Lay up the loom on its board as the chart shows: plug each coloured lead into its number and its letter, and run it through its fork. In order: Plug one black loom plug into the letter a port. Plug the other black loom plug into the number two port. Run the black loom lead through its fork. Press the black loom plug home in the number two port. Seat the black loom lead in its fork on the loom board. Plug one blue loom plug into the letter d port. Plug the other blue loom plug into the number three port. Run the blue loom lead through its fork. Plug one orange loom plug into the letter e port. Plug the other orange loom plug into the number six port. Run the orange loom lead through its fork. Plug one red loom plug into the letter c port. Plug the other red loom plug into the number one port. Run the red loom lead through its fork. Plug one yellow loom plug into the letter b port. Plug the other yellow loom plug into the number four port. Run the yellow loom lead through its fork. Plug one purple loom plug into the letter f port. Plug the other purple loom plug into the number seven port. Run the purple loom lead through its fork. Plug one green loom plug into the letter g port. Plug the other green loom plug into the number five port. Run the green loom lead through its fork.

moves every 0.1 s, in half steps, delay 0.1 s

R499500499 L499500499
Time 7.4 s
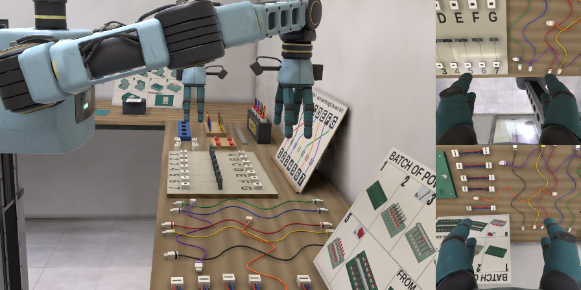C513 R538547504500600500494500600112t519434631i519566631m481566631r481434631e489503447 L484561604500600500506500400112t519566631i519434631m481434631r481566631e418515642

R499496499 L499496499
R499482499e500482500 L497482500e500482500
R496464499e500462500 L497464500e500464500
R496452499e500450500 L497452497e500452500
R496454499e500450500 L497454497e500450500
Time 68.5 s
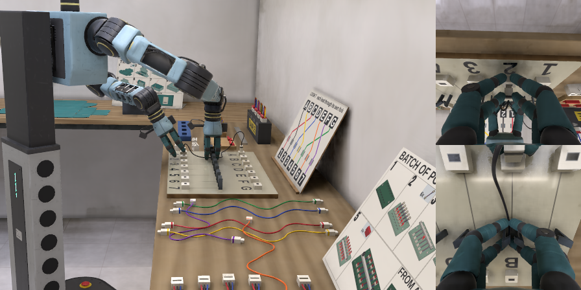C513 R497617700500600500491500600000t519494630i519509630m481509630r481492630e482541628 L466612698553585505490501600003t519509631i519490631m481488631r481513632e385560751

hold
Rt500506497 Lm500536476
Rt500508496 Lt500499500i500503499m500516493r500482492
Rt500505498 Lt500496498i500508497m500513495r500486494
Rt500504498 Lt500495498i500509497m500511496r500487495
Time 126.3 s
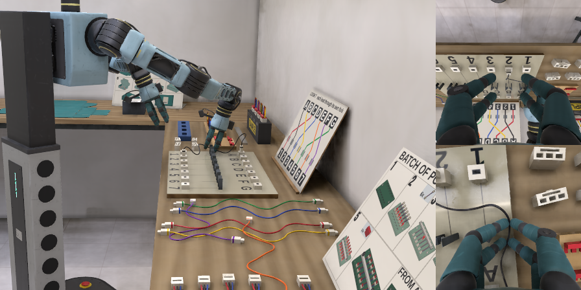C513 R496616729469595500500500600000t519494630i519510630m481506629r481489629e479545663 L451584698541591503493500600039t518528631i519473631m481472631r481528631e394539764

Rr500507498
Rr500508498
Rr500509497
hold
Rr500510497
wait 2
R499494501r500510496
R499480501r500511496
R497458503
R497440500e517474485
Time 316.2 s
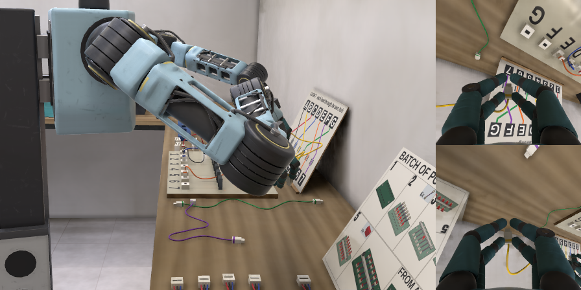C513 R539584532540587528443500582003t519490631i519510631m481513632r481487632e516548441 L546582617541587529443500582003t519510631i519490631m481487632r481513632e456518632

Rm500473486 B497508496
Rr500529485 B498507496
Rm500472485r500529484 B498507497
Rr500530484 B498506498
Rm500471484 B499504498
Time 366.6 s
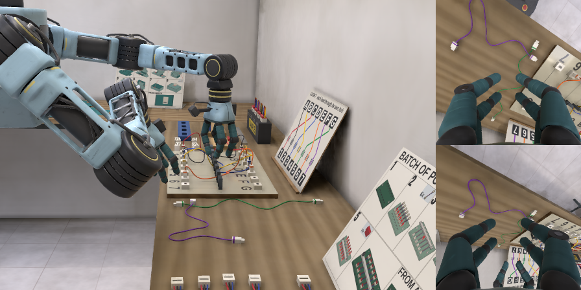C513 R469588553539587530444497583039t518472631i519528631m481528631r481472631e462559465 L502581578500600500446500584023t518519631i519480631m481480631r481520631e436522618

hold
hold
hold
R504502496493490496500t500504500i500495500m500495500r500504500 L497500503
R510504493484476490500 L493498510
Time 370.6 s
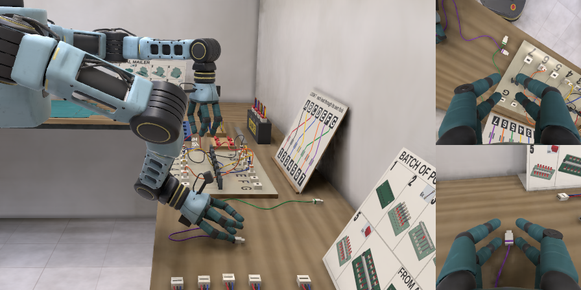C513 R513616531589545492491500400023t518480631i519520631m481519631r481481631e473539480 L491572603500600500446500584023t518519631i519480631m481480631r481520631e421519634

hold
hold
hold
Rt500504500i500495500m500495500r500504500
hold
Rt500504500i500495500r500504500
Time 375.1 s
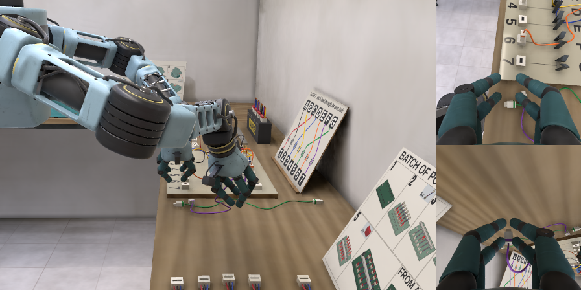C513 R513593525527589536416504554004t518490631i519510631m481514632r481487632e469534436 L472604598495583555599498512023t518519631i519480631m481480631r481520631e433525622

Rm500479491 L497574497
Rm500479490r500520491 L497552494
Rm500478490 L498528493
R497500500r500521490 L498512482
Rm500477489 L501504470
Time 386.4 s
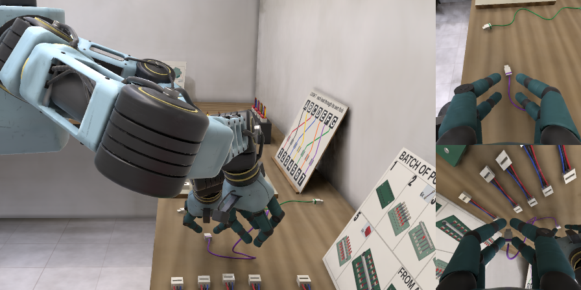C513 R520589465525590537418499557004t518490631i519510631m481513632r481487632e484526373 L497607520502574567600500497023t518519631i519480631m481481631r481520631e462534543

L500524544534510496500
L500530550540512496500
L500532550540512496500
L498534540531510496500
L498534528521508498500
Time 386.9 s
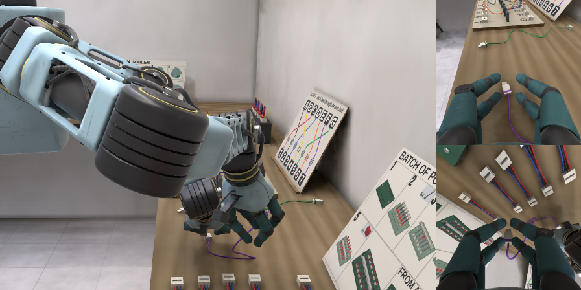C513 R520589465525590537418499557004t518490631i519510631m481513632r481487632e484526373 L498613530509554584599500490023t518519631i519480631m481481631r481520631e461538538

L498530517
L497524509
hold
hold
hold
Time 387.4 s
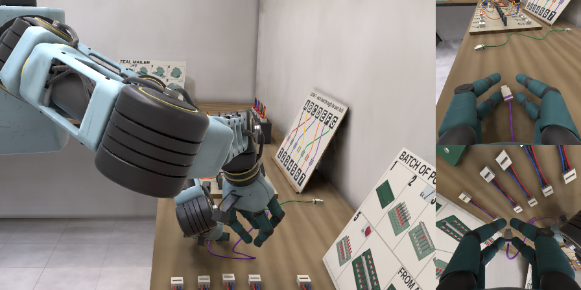C513 R520589465525590537418499557004t518490631i519510631m481513632r481487632e484526373 L498617533511548587599500487023t518519631i519480631m481481631r481520631e459542535

hold
Lt500495500i500505500m500505500r500494500
hold
Lt500495500i500505500m500505500r500494500
Lt500495500i500505500r500497500
Lt500495500i500505500m500500499r500499500
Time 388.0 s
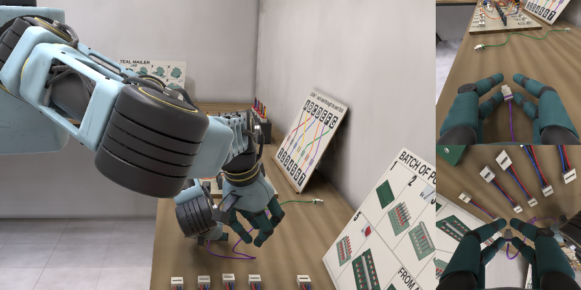C513 R520589465525590537418499557004t518490631i519510631m481513632r481487632e484526373 L498617533511549587599500487012t518514631i519485631m481484632r481516632e459542535

Lt500495500i500505500m500500499r500500499
Lt500495500i500505500
Lt500495500i500505500
Lt500496500i500505500
Lt500495497i500508496m500509497r500490497
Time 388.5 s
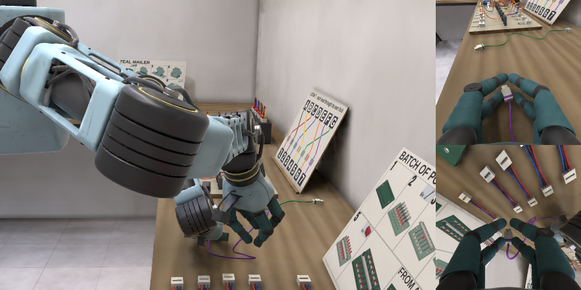C513 R520589465525590537418499557004t518490631i519510631m481513632r481487632e484526373 L498617533511549587599500487000t518507631i519492631m481483631r481516631e459542535

Lt500487492i500520488m500522490r500477490
Lt500492495i500513492m500514494r500485494
Lt500499499i500502498m500503499r500497499
Lt500501500i500501499
hold
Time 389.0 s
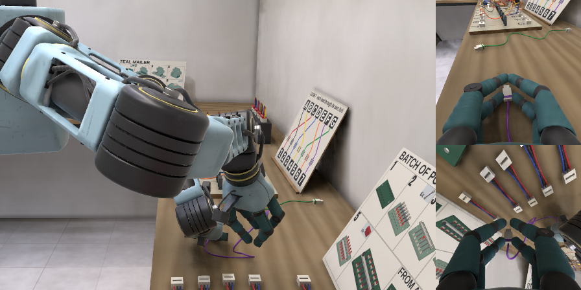C513 R520589465525590537418499557004t518490631i519510631m481513632r481487632e484526373 L498617533511549587599500487000t518506630i519493630m481485630r481514631e459542535

hold
hold
L496486502494498492500t500498500
L494466503485496483500t500499500i500501500m500502500r500498500
R500500500500502500500 L494438506472494471500t500503501i500497501m500506501r500496501
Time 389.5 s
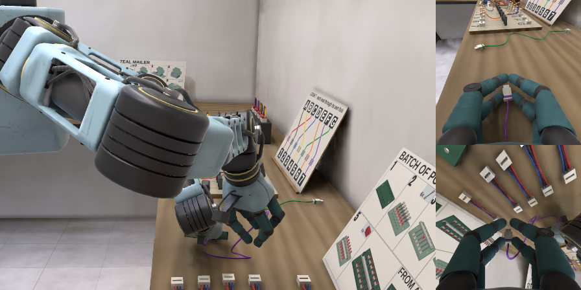C513 R520589465525590537418499557004t518490631i519510631m481513632r481487632e484526373 L498616533512550586599497488000t518507631i519493630m481485631r481514631e459542536

R504500498499508501500 L493420504462490461500e511424599
R515496493496522504500 L497420497454486456500r500494500
R529494487494538506500e516496515 L501434487449482455500m500508498
R541492481495550509500 L507452481445478456500m500509498r500492498
R548490479493558507500 L509462476442476459500m500510497r500492497
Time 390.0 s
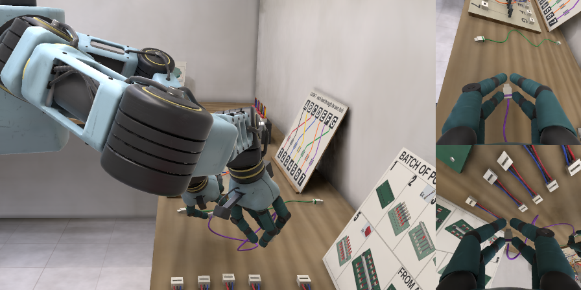C513 R524588463527591531427498569004t518490631i519510631m481513632r481487632e485526374 L498601532524569568594466502003t518510631i519490631m481485633r481514633e461528555

R550490479493560507500 L511466474440474462500r500491497
R552488478493562504500 L511468474440472465500m500510496r500491496
R552490478494564503500 L511468474437470468500m500511496r500490496
R552490478496564499500 L511470474437468470500r500489496
R552490478497564497500 L511470474436468475500m500512495r500489495
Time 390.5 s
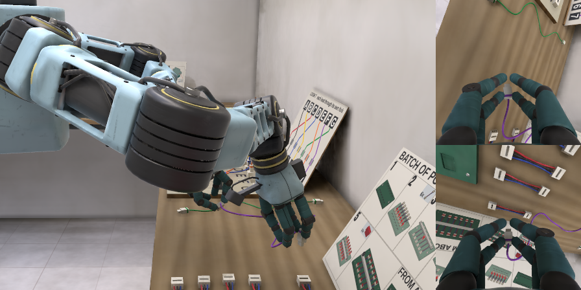C513 R535586458533594513466499594004t518490631i519510631m481513632r481487632e490527379 L500594525534586538578451540003t518510631i519490631m481486633r481514633e454526570

R552490475497562494500 L511470474434468479500m500513494r500488495
R550490476497562494500 L511470474433468483500r500487495
R552490478497562492500 L511472474433468489500m500514494r500487495
R552490478497562489500 L511472474433468492500m500515493r500486494
R549490478498560487500 L511474474435468496500r500485494
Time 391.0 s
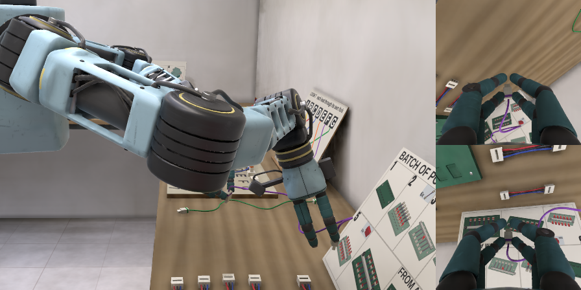C513 R548584452538592494513501599004t518490631i519510631m481513632r481487632e494529386 L503587519542591503557471577003t518510631i519490631m481486632r481514632e444528582

R539492482498548487500 L508478480445474500500m500516493r500485493
R529494487500536489500 L507484484458482501500r500484493
R517498491 L503490491475490501500m500517492
R507500496500510497500 Lm500518492r500483493
L497500497r500482492
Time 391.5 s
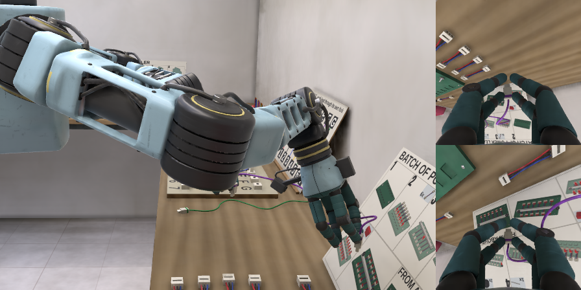C513 R555582449540590481542500591004t518490631i519510631m481513632r481487632e497530391 L505583515543588480543499590003t518510631i519490631m481487632r481513632e436532587

R497500500 Lm500519491
Lr500481492
Lm500520491r500481491
Lm500521490r500480491
hold
R499500499 Lm500522490r500479490
Lm500522489
Lm500523489r500478490
Lr500477489
Lm500524488
Lr500476489
Lm500525488r500476488 B501502501
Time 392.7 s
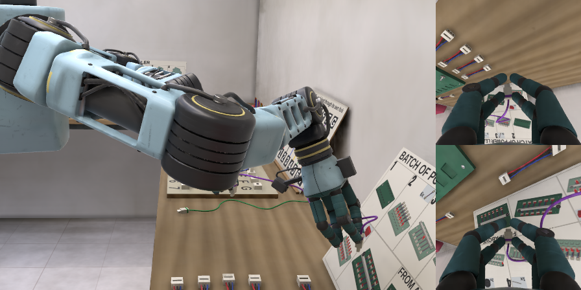C513 R555582449540590481543500590004t518490631i519510631m481513632r481487632e497530392 L505583514543588480543500590003t518510631i519490631m481487632r481513632e436532587

Lm500525487r500475488 B503508506
Lm500526487 B507516512
Lm500526486r500474487 B511524518
Lm500527486 B515532523
B517540529
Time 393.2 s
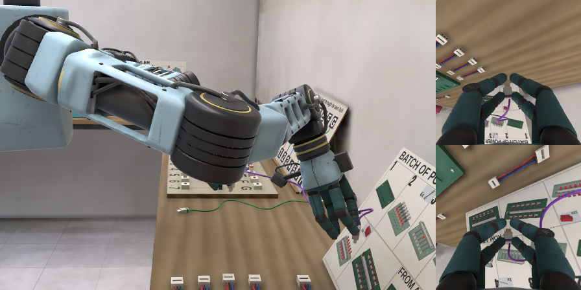C513 R556582460541590483540500592004t518490631i519510631m481513632r481487632e500530402 L504583524544588481540500592003t518510631i519490631m481487632r481513632e432532595

Lm500528485r500473486 B520546534
B522552538
Lm500529485r500472486 B524556541
Lm500529484r500472485 B525560544
Lm500530484r500471485 B525562546
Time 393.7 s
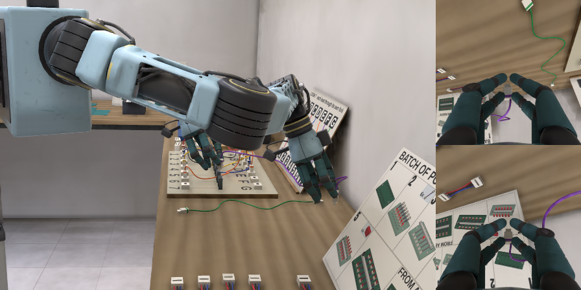C513 R557582509543590488527500596004t518490631i519510631m481513632r481487632e509530444 L497583566546588487527500596003t518510631i519490631m481487632r481513632e416532626

Lm500530483 B526564546
Lm500531483r500470484 B526564546
R497500500 B526562545
Lm500531482r500470483 B525560544
Lm500532482r500469483 B524556541
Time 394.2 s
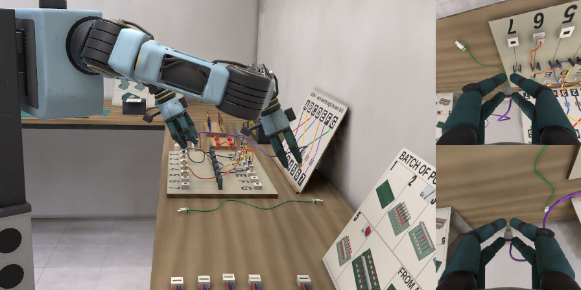C513 R547582574544590495510500599004t518490631i519510631m481513632r481487632e512530500 L478583619548588495510500599003t518510631i519490631m481487632r481513632e388532664

Lm500532481 B522552538
Lm500533481r500468482 B519546534
B517539529
Lm500534480 B514532524
Lr500467481 B511525518
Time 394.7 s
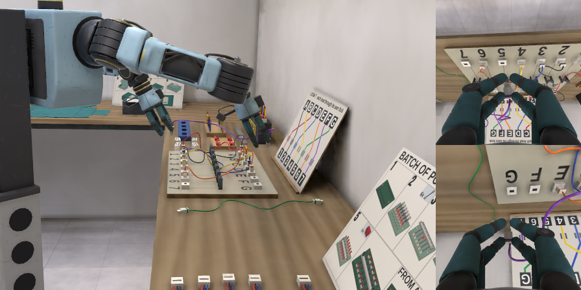C513 R532582623545589501496500600004t518490631i519510631m481513632r481487632e507530545 L457583658548588502496500600003t518510631i519490631m481487632r481513632e362532689

Lm500534479 B507516512
Lr500466480 B504508506
Lm500535479
Lm500535478
Lm500536478r500465479
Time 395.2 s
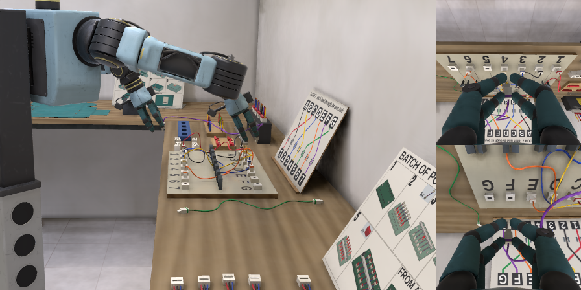C513 R526582636545589503492500600004t518490631i519510631m481513632r481487632e504530558 L450583668548588504492500600003t518510631i519490631m481487632r481513632e354532696

Lm500536477
Lr500464478
Lm500537477
Lm500537476
Lr500463477
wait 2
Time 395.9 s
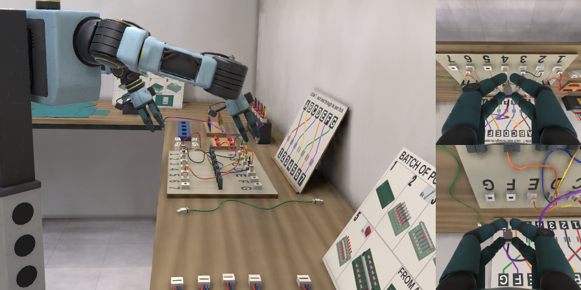C513 R527582636544590503492500600004t518490631i519510631m481513632r481487632e504530557 L451583668548588504492500600003t518510631i519490631m481487632r481513632e354532696

R497518500 L494508500
R497538503 L490516499m500537475r500463476
R496568507 L483530500500500497500
R497586509503500500500 L479538502500498494500
R496584507 L480538503
R494568506 L484528502
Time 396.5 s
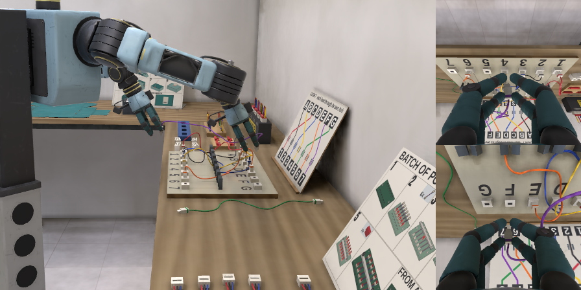C513 R526592637544590503493500600004t518490631i519510631m481513632r481487632e503534559 L448587668549587504492500600003t518510631i519490631m481487632r481513632e351534696

R496540502 L489518500
Lr500463475
hold
hold
hold
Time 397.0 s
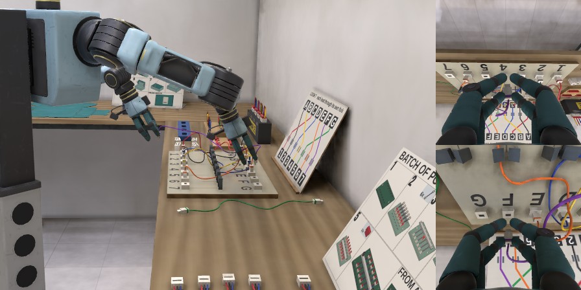C513 R526600638544590504492499600004t518490631i519510631m481513632r481487632e502537560 L446591668550587504491500600003t518510631i519490631m481487632r481513632e349535695

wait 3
R499516499
R499530499
R499542499
R500542500
R500536500
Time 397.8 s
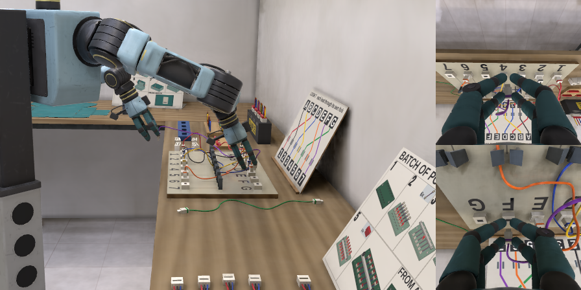C513 R526606638544590504492499600004t518490631i519510631m481513632r481487632e501539561 L446591668550587504491500600003t518510631i519490631m481487632r481513632e349535695

R499530499
R499522499
R499518499
R499514499
R499512499
